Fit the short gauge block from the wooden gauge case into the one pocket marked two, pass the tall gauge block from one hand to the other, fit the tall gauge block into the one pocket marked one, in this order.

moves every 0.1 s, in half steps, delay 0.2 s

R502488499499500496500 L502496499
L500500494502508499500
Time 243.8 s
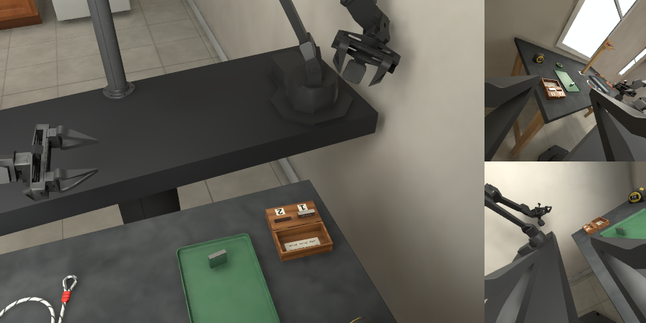C540 R422645426599509514511527404066 L548635472455514412412481542066

L499506486505522502496
L494514474511536500500
L490520463514544499496
L484524455515548494500
L483528446515550490497
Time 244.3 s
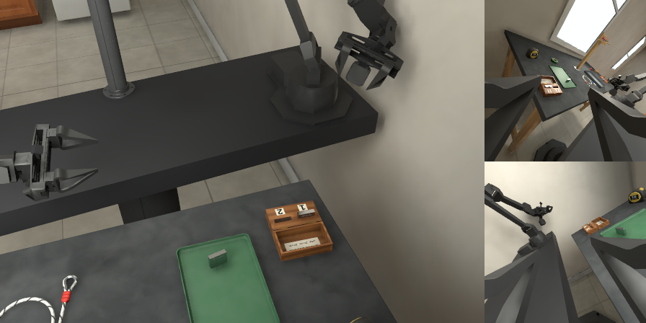C540 R422645426599509514511527404066 L547637469442517420419478554058

L481530441514550486500
L479534437514550481496
L476538434512548476500
L475540432509548473497
L472544425507546469500
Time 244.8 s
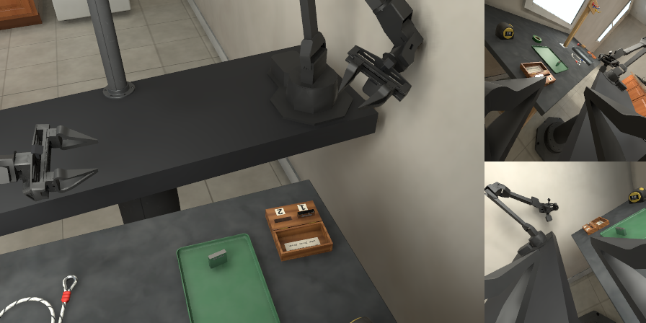C540 R422645426599509514511527404066 L543643459422531446439477576051

L472548419504544466496
L469552411501542465500
L467556406498540462497
L466554404496536463500
L467550406494532464497
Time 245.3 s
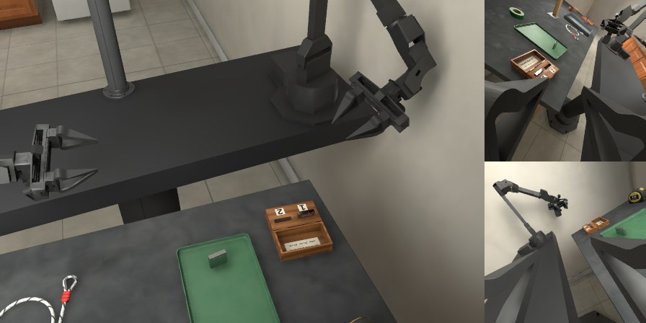C540 R422645426599509514511527404066 L537654442419552473461487591041

L469546411493528466500
L475542415489524468500
L477542425489520472500
L477546436489514478500
L475548454492510486500
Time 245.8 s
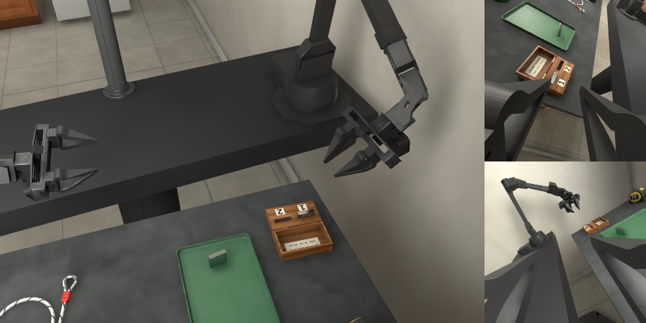C540 R422645426599509514511527404066 L532663428427567484475497597038

L474548474495506493497
L478542487497502497497
L481534490497500499500
L485526495
L488516496
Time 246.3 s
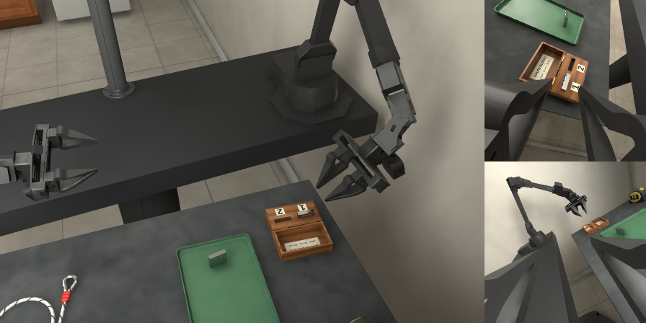C540 R422645426599509514511527404066 L528673423431571485479501598035

hold
hold
hold
L495502498498502501496
L488514498496506500500
L481528497493512498492
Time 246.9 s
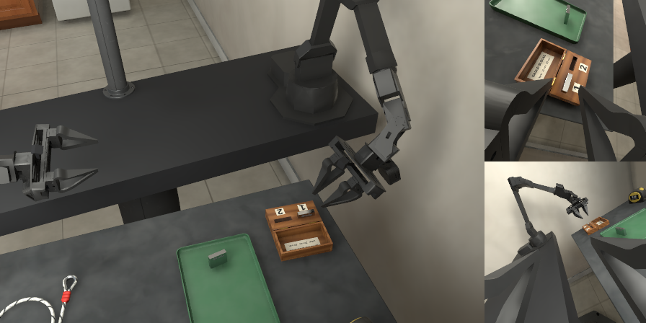C540 R422645426599509514511527404066 L527674423431571485479500598035

L476536494491516499500
L477538492491516499492
L480530488491514499500
L486522486491512499500
L488514485493508498500
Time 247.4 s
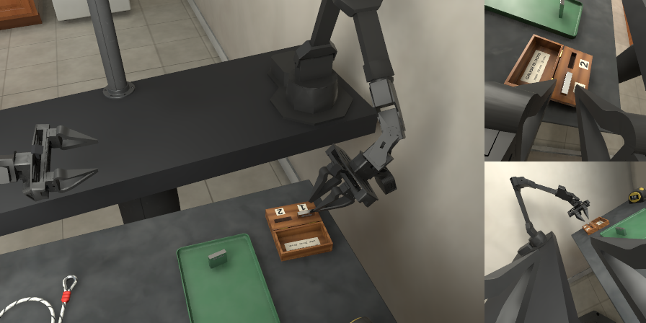C540 R422645426599509514511527404066 L523681423430571489489504599025

L490508487493506498492
hold
L496496489496502500483
L498494490
hold
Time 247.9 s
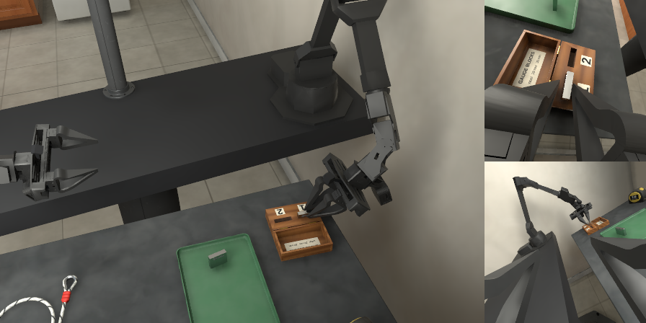C540 R422645426599509514511527404066 L522684422430571490493507600008

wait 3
L499468487493500498500
L499442486491502499500
L498426484490502497500
L498416484
L491418482491502493500
L483428483497502488500
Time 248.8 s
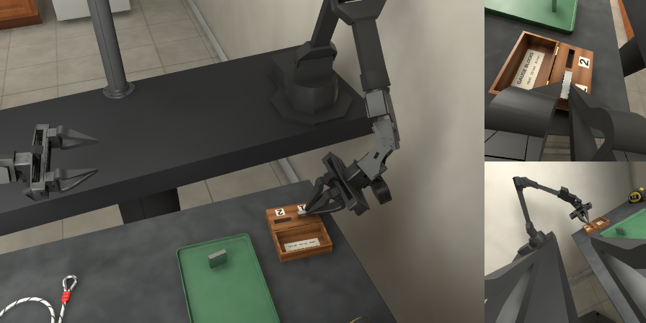C540 R422645426599509514511527404066 L521680422430571491493506600008

L468438480501502480500
L458448476502502473500
L454454477502502471500
L455462479500502474500
L464480484501502480500
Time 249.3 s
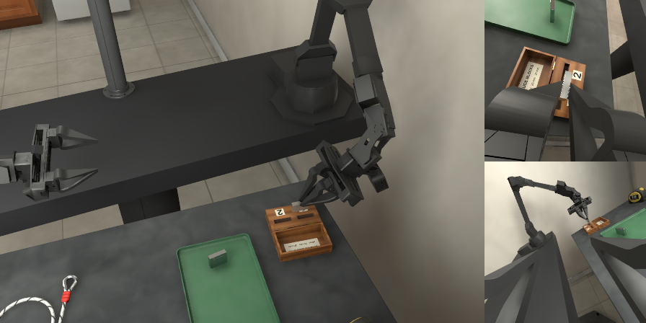C540 R422645426599509514511527404066 L516675421439579498494498600008

L471498488500500485500
L481508495500500489500
L487514501500500496500
L490516502
L494512502
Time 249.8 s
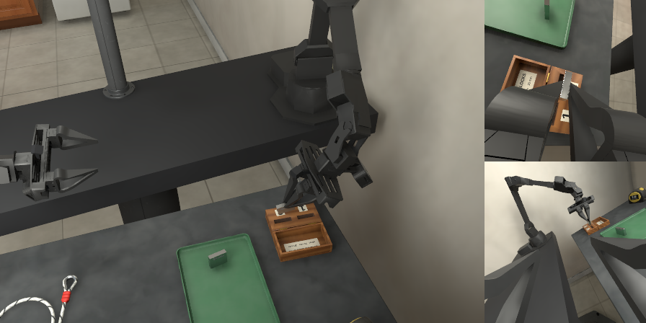C540 R422645426599509514511527404066 L511676421447585501494495600008

hold
L496502500
hold
hold
L497502493
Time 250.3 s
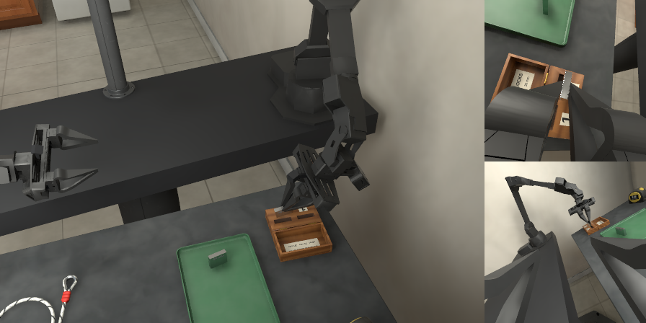C540 R422645426599509514511527404066 L511679421447585501494495600008

L497506486498498501500
L495508483
L493506483496500500500
L494502485
L494498485
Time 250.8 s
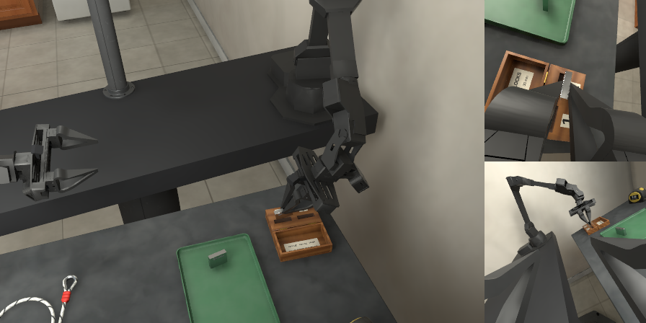C540 R422645426599509514511527404066 L510681421448585502493494600008

L495498487498500501500
hold
L496500489498500501500
L496496489494500502500
L497482486488500507500
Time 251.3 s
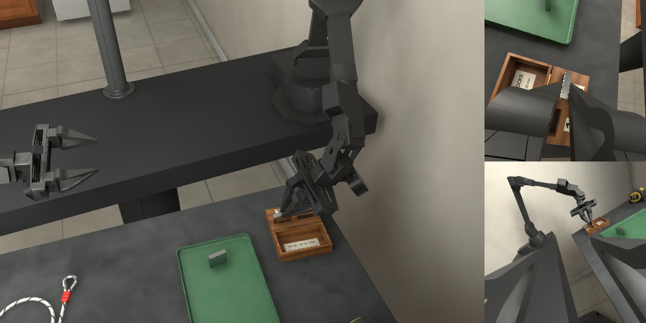C540 R422645426599509514511527404066 L510682420448585502493494600008

L496472484483498511500
L499486492483496517500
L499500498487496520500
L499504503488496524500
L500506504491498525500
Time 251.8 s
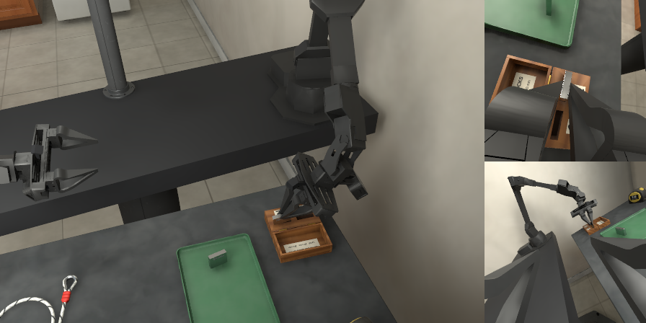C540 R422645426599509514511527404066 L509682419441581497494499600008

L500510506494498522500
L502510506495498519500
L501510504
L501508504499498509500
L501506502500498506500
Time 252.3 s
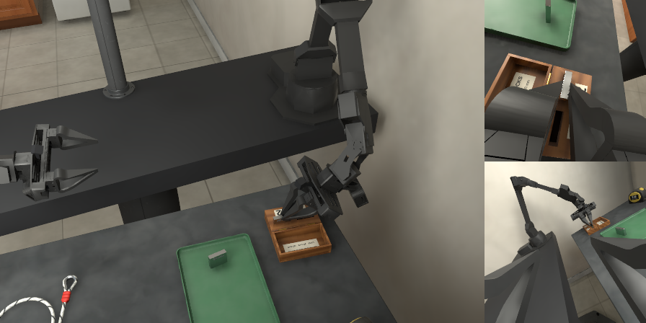C540 R422645426599509514511527404066 L509684420432573493494504600008

hold
hold
L501506502503500501514
hold
hold
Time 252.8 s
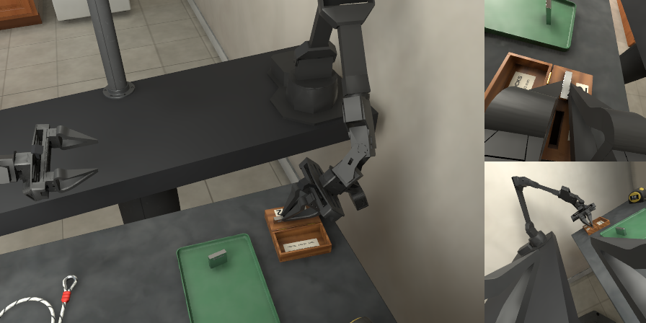C540 R422645426599509514511527404066 L509684420430570492493505600008

hold
R507486495499498496500 L503484497497500499500
R513486490497496499500 L506448487493500498500
R525488481496492501497 L509414484490500497505
R535494473494488507500 L510384483488498496500
R542502466491482510497 L507364480485496495509
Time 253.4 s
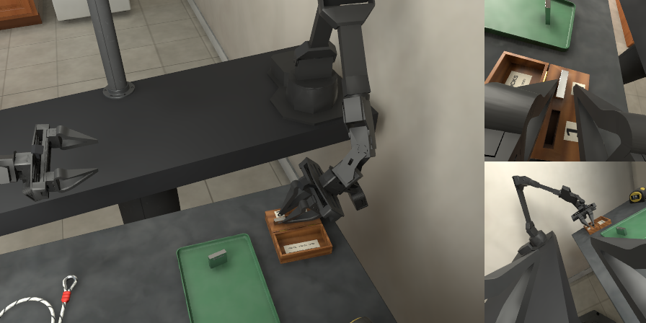C540 R422645426598510516513527404065 L509684421429570493493502600022

R547508462488478513500 L502358484486494497500
R550512459483476516500 L497360486486492497506
R552514458479476517500 L496368491486492497500
R552514458474476517496 L497384493486492497500
R551514460472476517500 L499402496
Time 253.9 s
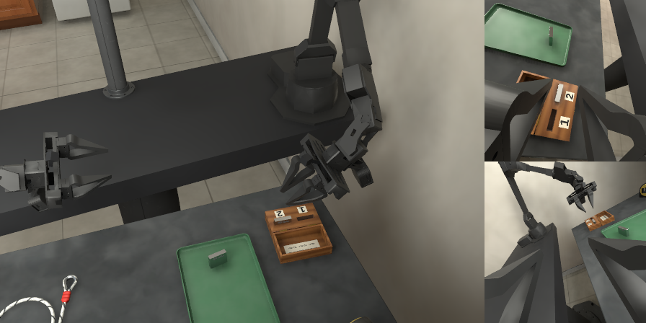C540 R430647420594520528523523405060 L510665419431572489489504599035

R552512462471478518497 L499420496487496499500
R552510464468478517500
R554510463466480518497
R557514458464482518500
R563516453467486520496 L498462494
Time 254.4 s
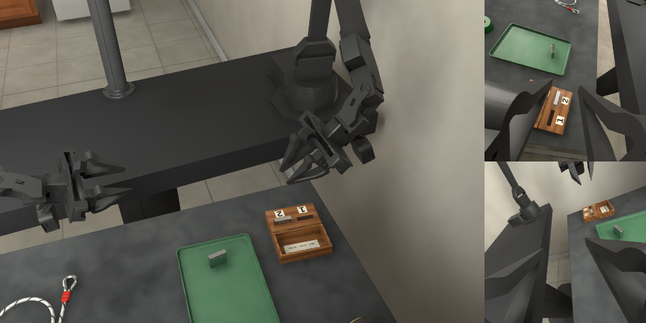C540 R440652413584540538537509408050 L510655420432572485485506599035

R573516445475492519500
R582516442481496518496
R588516439487500516500
R590516439489504515496
R590516439488506513500
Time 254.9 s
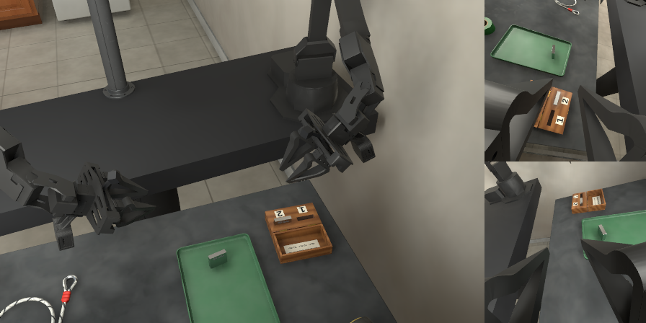C540 R451657404575556535541502409042 L510655420432572485485506599035

R585520443487508511500
R580528451488510507500
R568532466490508502500
R554532483
R539524495494502496497
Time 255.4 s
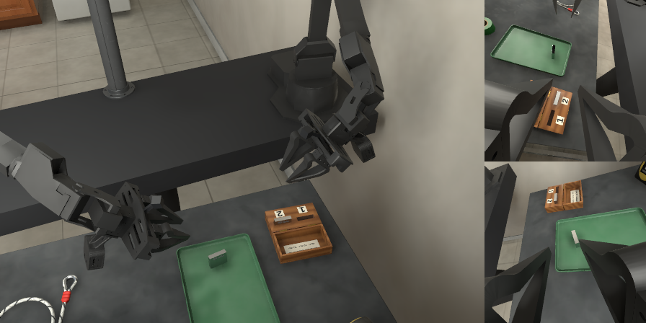C540 R467664393570566527536501407038 L510655420432572485485506599035

R528514500
R522504500
R517496500
R514490499
hold
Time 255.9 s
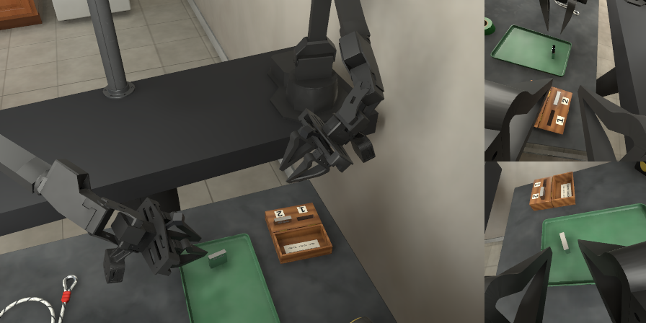C540 R472672392570567525534499406035 L510655420432572485485506599035

hold
hold
hold
R519494503498500494497
R524508507500500494494
R530520510500502494500
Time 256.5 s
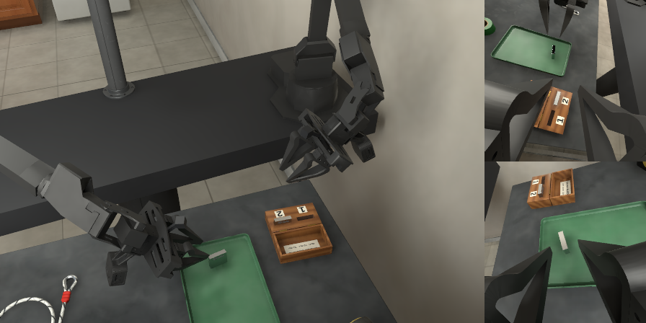C540 R472674392570567525534499406034 L510655419432572485485506599035

R530522510
R525514509
R523506508
R519496505
R517490504498502494490
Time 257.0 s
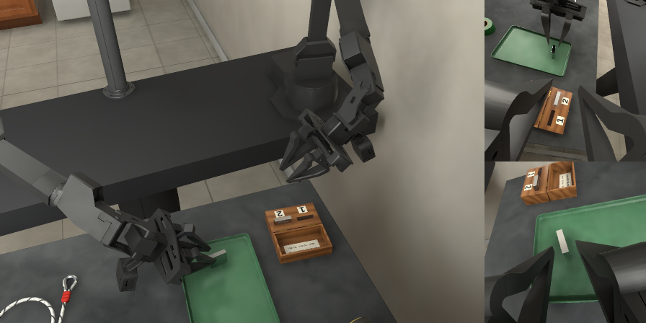C540 R475682395570567525534500406029 L510655419432572485485507599035

hold
hold
hold
R511480500500500496481
hold
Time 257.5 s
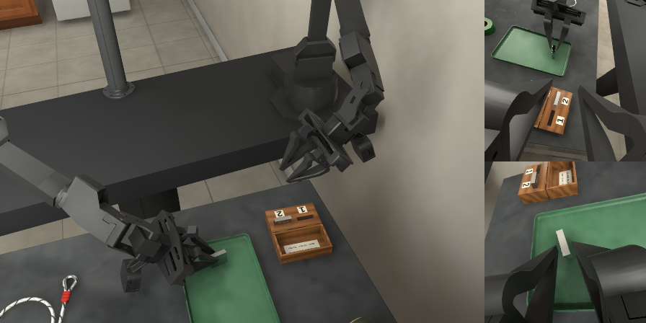C540 R476683395570567524533499406008 L510655419432572485485507599035

hold
hold
R508480499
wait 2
R510438498497500493500 L481476495494500500500
R508400499497498488500 L461486494496500500500
R503376507 L434498492498500501500
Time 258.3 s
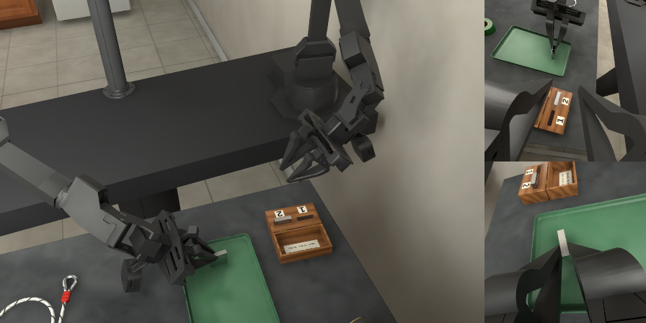C540 R476683395570567525533500406008 L510655419432572485485507599035

R495358521497500488500 L410506490
R488354541496506489500 L393508486
R482364563496510491500 L384508484498498501500
R481378572494510490500 L388504484
R482390569496510489500 L400502482
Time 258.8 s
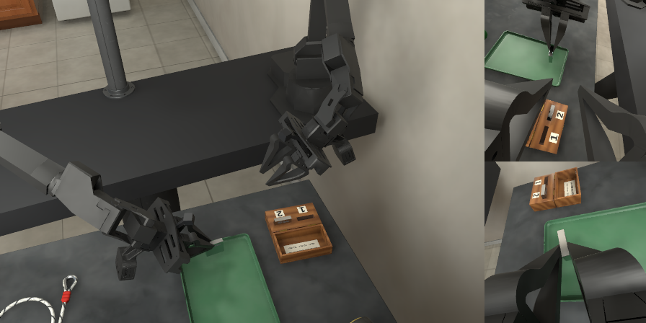C540 R474673399570567525532501405008 L497656419433572485485506599035

R486402557 L422506483494500502500
R491414542495506487500 L442508484
R496422527 L460508486
L471504488
L480500488494500502500
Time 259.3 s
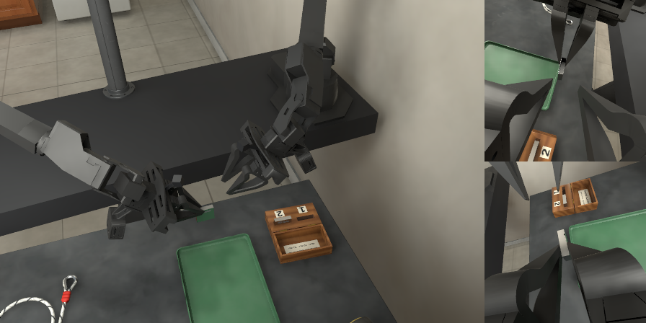C540 R470665411572567520527500404008 L480660417433572485485507599035

L486496491
R504438500
L493492492
hold
hold
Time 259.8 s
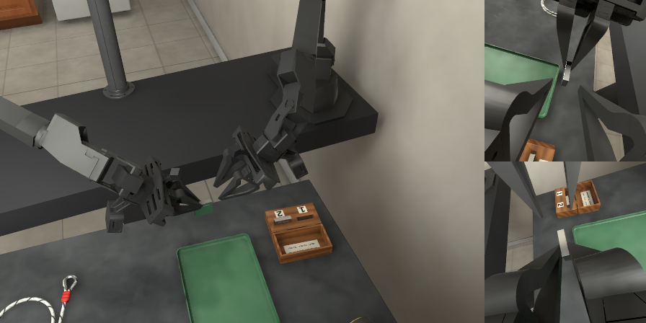C540 R470664411572567520527500404008 L478661416432572484485508599035

L485500489498498501497
L474510484498496501493
L466518484498494501500
L464518486498494501500
L467514487497494499500
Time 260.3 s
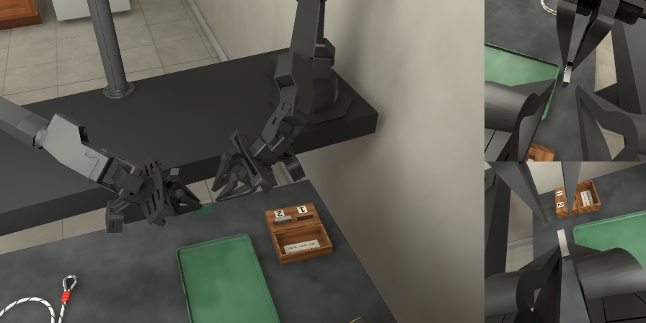C540 R470664411572567520527500404008 L475665415433573484483507598028

L473510487
L480504487
L485500489496498501489
hold
hold
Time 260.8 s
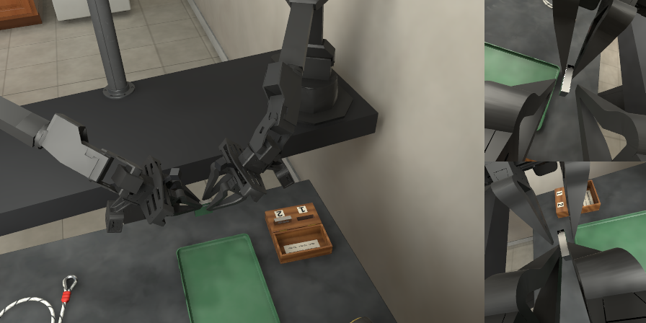C540 R470664411572567520527500404008 L472668415434573482481507598017

hold
L494488491496498501483
hold
hold
hold
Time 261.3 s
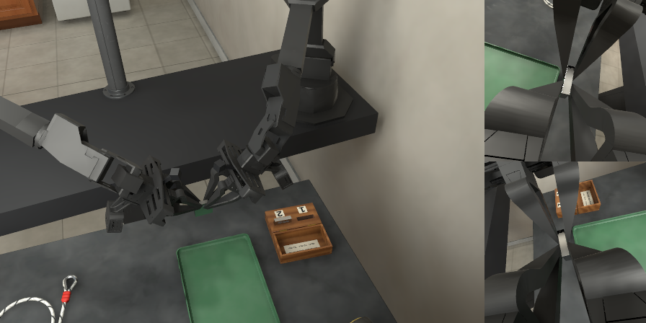C540 R470664411572567520527500404008 L472668414434573482481507598008

hold
hold
R506438500497500488518
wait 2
R504438500
R494436496
R477430490496500491500
R451420481496500491505 L506482498496502501500
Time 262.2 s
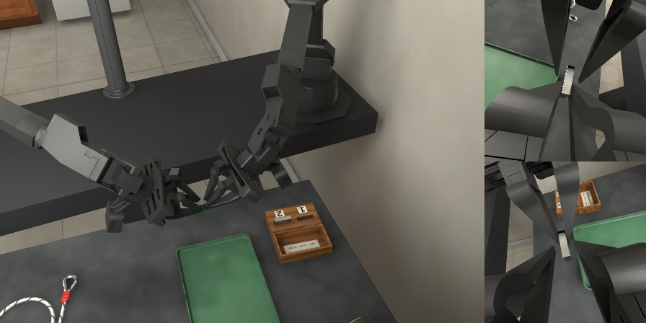C540 R470664412572566520527500404026 L471668414435573482481507598008

R426408471 L523472504496504500500
R407400466498500490506 L549468509496506495500
R394400465 L579466514499508492500
R392406466497500493500 L607462514498508490500
R398412470 L630464517499510487500
